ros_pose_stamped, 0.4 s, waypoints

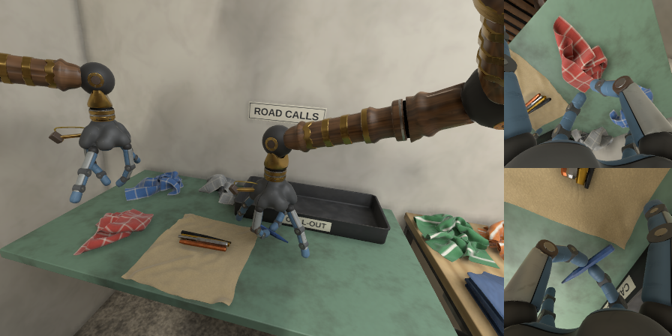R 576 -108 39, 0 0 -100, 90 -43 0, 9, tips 0 -14 162, 121 0 175, 0 15 162, -121 0 175. L 509 359 158, 0 0 -100, -18 98 0, 18, tips 0 19 179, 146 0 158, 0 -19 179, -143 0 160. Base. Camera -42 -196 485, 90 22 -36, 26 -96 6
right_pose: {position: {x: 0.5762, y: -0.1082, z: 0.0386}, orientation: {x: -0.846, y: -0.533, z: 0.001, w: 0.000}}
right_gripper: {position: 0.0088}
right_thumb: {thumb_x: 0.0000, thumb_y: -0.0138, thumb_z: 0.1620}
right_index: {index_x: 0.1211, index_y: 0.0000, index_z: 0.1747}
right_middle: {middle_x: -0.0002, middle_y: 0.0146, middle_z: 0.1620}
right_ring: {ring_x: -0.1209, ring_y: 0.0001, ring_z: 0.1745}
left_pose: {position: {x: 0.5085, y: 0.3592, z: 0.1582}, orientation: {x: 0.090, y: -0.996, z: 0.002, w: 0.002}}
left_gripper: {position: 0.0177}
left_thumb: {thumb_x: 0.0000, thumb_y: 0.0187, thumb_z: 0.1789}
left_index: {index_x: 0.1458, index_y: -0.0001, index_z: 0.1576}
left_middle: {middle_x: -0.0001, middle_y: -0.0185, middle_z: 0.1785}
left_ring: {ring_x: -0.1433, ring_y: 0.0001, ring_z: 0.1600}
base: {forward: 0.0000, left: 0.0000, turn_left: 0.000}

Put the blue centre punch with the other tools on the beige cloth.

right_pose: {position: {x: 0.5338, y: 0.0410, z: 0.0439}, orientation: {x: -0.731, y: -0.683, z: 0.001, w: 0.002}}
right_gripper: {position: 0.0000}
right_thumb: {thumb_x: 0.0000, thumb_y: -0.0121, thumb_z: 0.1610}
right_index: {index_x: 0.1210, index_y: 0.0000, index_z: 0.1748}
right_middle: {middle_x: -0.0002, middle_y: 0.0110, middle_z: 0.1598}
right_ring: {ring_x: -0.1205, ring_y: 0.0001, ring_z: 0.1747}
left_pose: {position: {x: 0.5086, y: 0.3596, z: 0.1580}, orientation: {x: 0.090, y: -0.996, z: 0.002, w: 0.002}}
left_gripper: {position: 0.0179}
left_thumb: {thumb_x: 0.0000, thumb_y: 0.0178, thumb_z: 0.1780}
left_index: {index_x: 0.1455, index_y: -0.0002, index_z: 0.1578}
left_middle: {middle_x: 0.0000, middle_y: -0.0189, middle_z: 0.1787}
left_ring: {ring_x: -0.1465, ring_y: 0.0001, ring_z: 0.1569}
base: {forward: 0.0000, left: 0.0001, turn_left: 0.000}
